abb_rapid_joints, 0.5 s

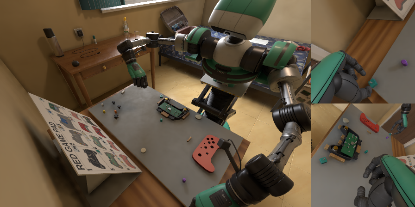R joints 97 76 -70 100 120 -79 -56, 501 -289 116, 1 0 -100, 18 98 0, 10, tips 18 29 107, 18 65 108, 7 43 74, -10 41 66, -21 39 60. L joints 88 29 -47 51 65 -68 -17, 755 238 59, 0 0 -100, -89 46 0, 14, tips 15 -27 124, 15 -68 126, 6 -44 74, -10 -40 66, -22 -39 59. Torso joints 133. Base. Camera 913 213 564, -54 -52 -67, -68 73 -2
T_ROB_R: MoveAbsJ [96.7,75.7,-70.1,99.9,119.9,-79.3,-56.0], vmax, fine, tool0;
T_ROB_R: g_MoveTo 10.4;
T_ROB_R: Set_thumb [17.8,29.0,106.6];
T_ROB_R: Set_index [17.6,65.5,107.9];
T_ROB_R: Set_middle [6.6,43.2,74.4];
T_ROB_R: Set_ring [-9.7,40.5,65.7];
T_ROB_R: Set_little [-21.0,38.8,59.7];
T_ROB_L: MoveAbsJ [87.6,28.6,-46.6,51.1,65.2,-68.3,-16.7], vmax, fine, tool0;
T_ROB_L: g_MoveTo 14.2;
T_ROB_L: Set_thumb [15.2,-26.5,124.1];
T_ROB_L: Set_index [15.0,-67.8,125.8];
T_ROB_L: Set_middle [5.8,-43.7,74.3];
T_ROB_L: Set_ring [-10.1,-40.2,66.1];
T_ROB_L: Set_little [-21.6,-39.1,59.4];
Set_torso [132.8];
Set_base [0.0,0.0,0.0];

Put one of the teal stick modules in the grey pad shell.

T_ROB_R: MoveAbsJ [96.7,75.7,-70.1,100.0,119.9,-79.3,-55.8], vmax, fine, tool0;
T_ROB_R: Set_thumb [17.8,28.8,106.6];
T_ROB_R: Set_index [17.5,65.1,108.1];
T_ROB_R: Set_middle [6.6,43.3,74.5];
T_ROB_R: Set_ring [-9.8,40.3,65.5];
T_ROB_R: Set_little [-21.2,39.3,59.3];
T_ROB_L: MoveAbsJ [85.4,29.9,-50.0,53.9,63.0,-64.8,-8.8], vmax, fine, tool0;
T_ROB_L: g_MoveTo 14.0;
T_ROB_L: Set_thumb [15.4,-26.7,124.1];
T_ROB_L: Set_index [15.6,-67.7,125.1];
T_ROB_L: Set_middle [5.7,-43.7,74.2];
T_ROB_L: Set_ring [-10.0,-40.2,66.6];
T_ROB_L: Set_little [-21.4,-39.2,59.4];
